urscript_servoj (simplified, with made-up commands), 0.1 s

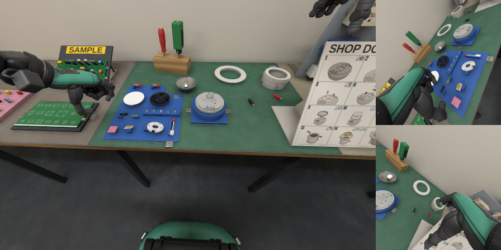R joints 143 64 -96 103 89 -85 39, 542 -274 1101, 1 0 -100, 100 0 1, 96, tips 15 -12 123, 21 106 124, 4 106 125, -13 107 122, -28 104 102. L joints 117 90 -97 125 91 -57 4, 479 283 900, 2 0 -100, -85 53 -1, 30, tips 16 -14 111, 16 -74 108, 6 -44 74, -10 -40 66, -21 -39 60. Torso joints 152. Base. Head 3 37. Camera 191 4 1183, 62 4 -78, 4 -100 -1
right: servoj([2.4966, 1.1195, -1.6778, 1.8020, 1.5584, -1.4887, 0.6834])
right: rq_move(0)
right: set_thumb([0.015, -0.012, 0.123])
right: set_index([0.021, 0.106, 0.124])
right: set_middle([0.004, 0.106, 0.125])
right: set_ring([-0.013, 0.107, 0.122])
right: set_little([-0.028, 0.104, 0.102])
left: servoj([2.0476, 1.5685, -1.6896, 2.1743, 1.5858, -1.0021, 0.0619])
left: rq_move(175)
left: set_thumb([0.016, -0.014, 0.111])
left: set_index([0.016, -0.074, 0.108])
left: set_middle([0.006, -0.044, 0.074])
left: set_ring([-0.010, -0.040, 0.066])
left: set_little([-0.021, -0.039, 0.060])
set_torso([0.152])
set_base([0.000, 0.000, 0.0000])
set_head([0.0452, 0.6523])

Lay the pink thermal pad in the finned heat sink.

left: servoj([2.0154, 1.5914, -1.6988, 2.2440, 1.4034, -0.9960, 0.3257])
left: rq_move(185)
left: set_thumb([0.016, -0.014, 0.113])
left: set_index([0.017, -0.071, 0.107])
set_head([0.0456, 0.6497])
